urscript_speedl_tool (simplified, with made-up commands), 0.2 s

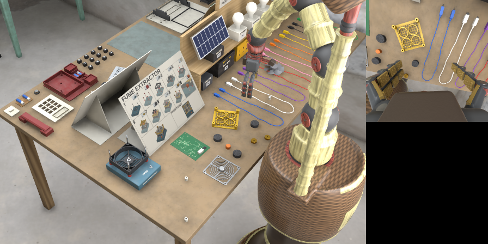R 306 1358 1600, 0 100 0, 36 0 93, 132. Base. Camera 2323, 0 70 71, 100 0 0

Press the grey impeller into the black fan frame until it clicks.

speedl(in_tool([-0.019, 0.118, -0.030, 0.00, 0.00, 0.00]), a=5)
rq_move(77)
set_base([0.000, 0.000, 0.00])
